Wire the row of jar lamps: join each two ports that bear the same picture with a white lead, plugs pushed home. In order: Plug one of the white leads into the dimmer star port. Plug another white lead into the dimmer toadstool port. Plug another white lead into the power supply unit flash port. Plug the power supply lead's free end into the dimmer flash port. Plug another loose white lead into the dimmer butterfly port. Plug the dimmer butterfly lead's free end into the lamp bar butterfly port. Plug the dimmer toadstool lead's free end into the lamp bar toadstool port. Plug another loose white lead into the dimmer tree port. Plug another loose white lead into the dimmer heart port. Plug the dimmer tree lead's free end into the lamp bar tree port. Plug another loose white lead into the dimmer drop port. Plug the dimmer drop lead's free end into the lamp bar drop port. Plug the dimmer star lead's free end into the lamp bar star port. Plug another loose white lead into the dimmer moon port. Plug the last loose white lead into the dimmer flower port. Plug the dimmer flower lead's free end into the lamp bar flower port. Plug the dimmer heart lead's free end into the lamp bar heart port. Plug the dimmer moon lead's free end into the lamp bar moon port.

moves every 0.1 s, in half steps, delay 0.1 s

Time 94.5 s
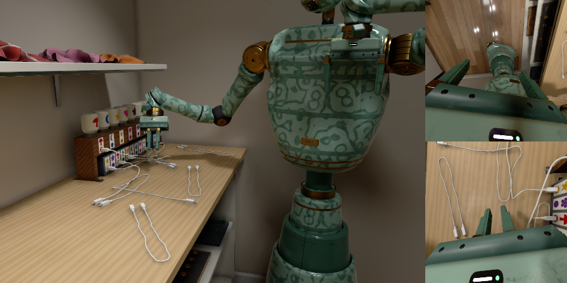C513 R442579559502586449400500495020e508552602 L588516463500600500417500555110e651466426

R528514521502462500500
R526514521502460500500
R526516521500460500500e492492506
R524516520500462500500
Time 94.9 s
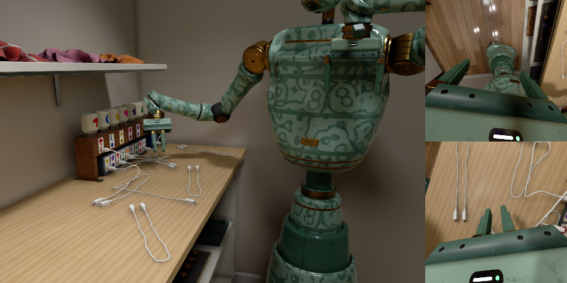C513 R448583564519586453407500463020e507549606 L588516463500600500417500555110e651466426

R522514520500462500500
R521514522500462500500
R521516522500462500500
R520516521502462500500e488480516
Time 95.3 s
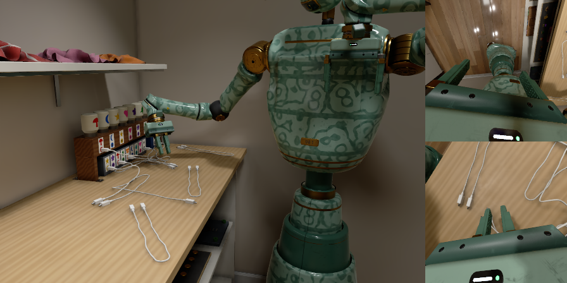C513 R452586568530586458419499441020e506547608 L588516463500600500417500555110e651466426

R518516521502460500500e485474519
R518514521500460500500e486476517
R516514520500462500500e487482509
R514516520500462500500e487482509
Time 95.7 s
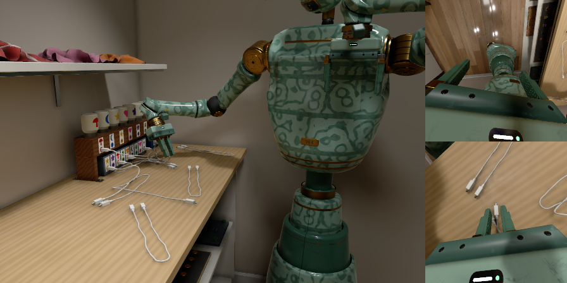C513 R456589572540586469440500420020e503543611 L588516463500600500417500555110e651466426

R514514520500460502500e486482507
R512514519500462500500e486480507
R508510516500464500500e485482504
R504506509500478500500
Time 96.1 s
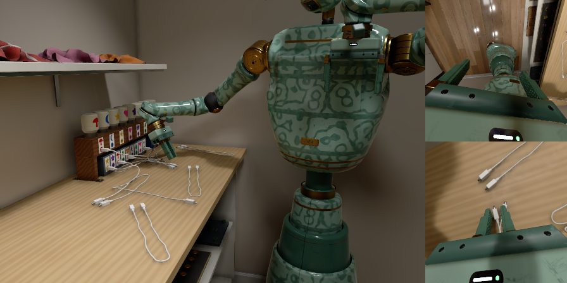C513 R459593576547586482465500406020e500539612 L588516463500600500417500555110e651466426

R501502502
hold
hold
R513502499501502502500
R521508499501504502500
